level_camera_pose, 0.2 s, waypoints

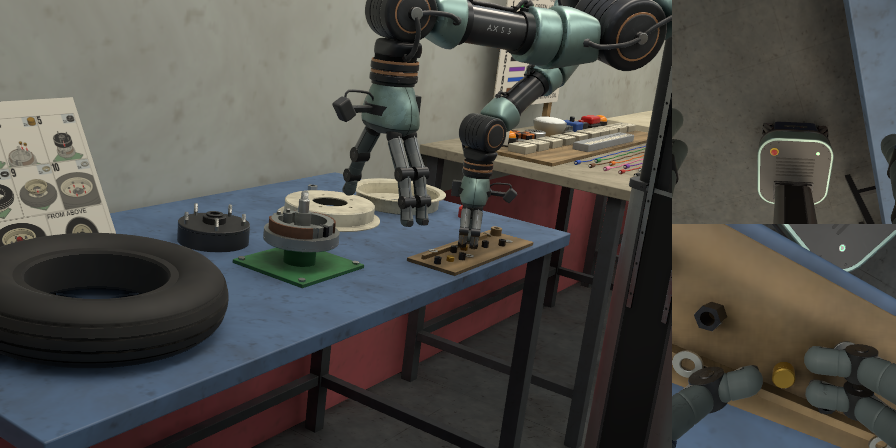R 316 510 1744, 0 100 0, -16 0 -99, 25, tips 0 -22 130, 12 20 130, -12 20 130. L 82 271 1108, 0 100 0, -52 0 85, 126, tips 0 75 145, 12 -74 147, -12 -74 147. Base. Camera 528, 2 27 96, 100 -9 0
R579627686500600500484500401025t500500500i500500500m500500500 L521568527500600500448500585126t500500500i500500500m500500500 B500500500

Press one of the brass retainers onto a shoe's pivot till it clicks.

R579629686500600500484500401024
